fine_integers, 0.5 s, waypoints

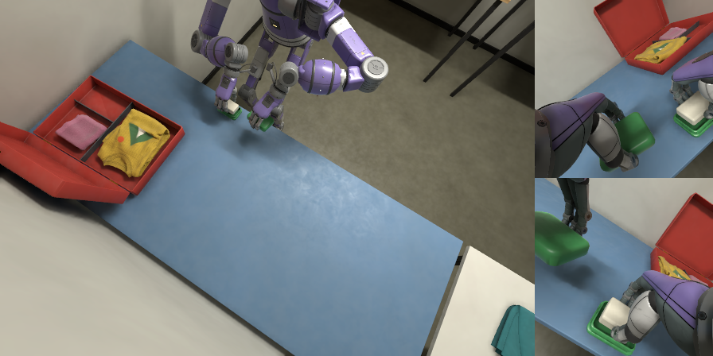R 446 26 857, 0 7 -100, 100 -2 0, 40, tips 15 17 125, 21 72 125, 4 72 125, -13 72 121. L 460 184 922, -1 -7 -100, -98 19 0, 61, tips 15 -10 124, 21 -85 126, 4 -85 125, -13 -85 122. Base. Camera 990 457 1899, -31 -11 -94, -52 85 8
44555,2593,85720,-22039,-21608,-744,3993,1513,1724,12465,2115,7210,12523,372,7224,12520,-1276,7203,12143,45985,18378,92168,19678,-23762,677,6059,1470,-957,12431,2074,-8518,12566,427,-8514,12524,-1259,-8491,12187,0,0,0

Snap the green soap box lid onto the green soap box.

44560,2593,84466,-22155,-21581,-765,2558,1563,3629,12115,2065,6177,12311,370,6692,12392,-1271,6985,12084,45981,18378,92179,19679,-23763,677,4555,1570,-2757,12231,2095,-7528,12448,407,-7926,12441,-1226,-8184,12186,-15,-6,2
